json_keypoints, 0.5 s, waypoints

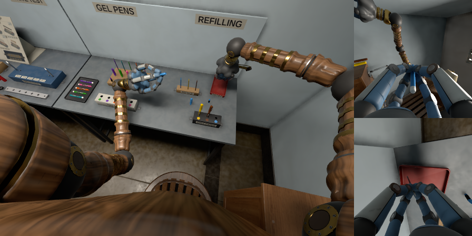R 829 -128 95, 34 -3 -94, -58 77 -24, 1, tips 0 -9 179, 10 0 180, 1 11 179, -11 1 179. L 560 203 292, -2 -87 50, 66 36 66, 7, tips 0 12 178, 13 0 179, 0 -14 179, -13 0 179. Camera 102 14 772, 47 10 -88, 22 -98 0
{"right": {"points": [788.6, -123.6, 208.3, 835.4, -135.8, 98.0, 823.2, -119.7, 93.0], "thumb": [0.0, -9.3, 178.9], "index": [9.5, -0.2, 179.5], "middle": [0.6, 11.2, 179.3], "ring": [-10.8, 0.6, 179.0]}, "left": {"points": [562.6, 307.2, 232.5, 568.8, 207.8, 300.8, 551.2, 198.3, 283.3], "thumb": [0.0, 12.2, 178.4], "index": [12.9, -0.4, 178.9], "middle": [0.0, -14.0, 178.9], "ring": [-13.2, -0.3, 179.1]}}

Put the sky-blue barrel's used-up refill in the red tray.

{"right": {"points": [751.1, -120.2, 160.1, 797.5, -132.2, 49.6, 785.8, -116.7, 44.8], "thumb": [0.0, -4.0, 176.0], "index": [-0.8, 0.8, 173.6], "middle": [1.0, -0.2, 172.5], "ring": [-4.6, -0.1, 175.8]}, "left": {"points": [562.1, 306.5, 232.3, 566.2, 206.0, 298.4, 552.9, 198.8, 285.2], "thumb": [0.0, 5.6, 174.6], "index": [0.9, -1.3, 172.1], "middle": [0.8, -3.8, 173.4], "ring": [0.5, 0.3, 171.4]}}
